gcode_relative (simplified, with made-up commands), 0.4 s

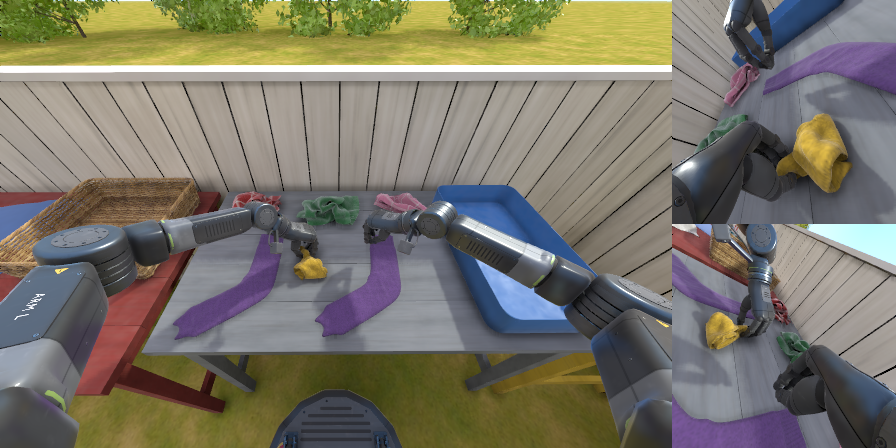R 538 -104 867, 15 19 -97, 60 76 24, 0, tips 14 43 123, 22 51 126, 4 50 126, -13 51 122, -27 53 110. L 540 95 795, 0 1 -100, -37 93 1, 11, tips 15 -30 124, 21 -58 126, 4 -54 126, -12 -54 122, -28 -55 109. Base. Head 0 43. Camera 95 0 1385, 70 0 -71, 0 -100 0

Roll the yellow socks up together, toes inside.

T1 G91 G1 X0.0 Y0.0 Z0.0 A0.0 B0.0 C0.0 S0.5
T2 G91 G1 X-0.6 Y0.0 Z1.0 A0.0 B0.0 C0.0 S0.0
T2 M100 (thumb) 0.6 2.3 0.4
T2 M100 (index) 0.1 6.5 -0.5
T2 M100 (middle) -0.1 4.6 0.0
T2 M100 (ring) 0.0 4.6 0.1
T2 M100 (little) 0.4 3.1 0.0
